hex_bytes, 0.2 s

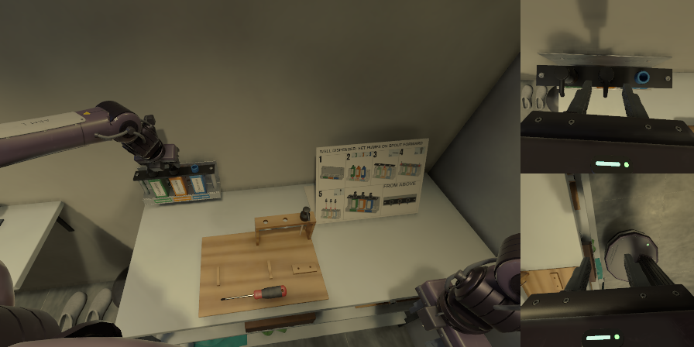R 342 578 102, 5 100 1, 11 0 -99, 50. L -300 549 550, -3 88 47, 100 0 7, 46. Base. Head 16 47. Camera 809, 0 73 68, 100 0 0

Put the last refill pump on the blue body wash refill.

7FB8007FE8008008008B37569966D9800800800947800800800800800
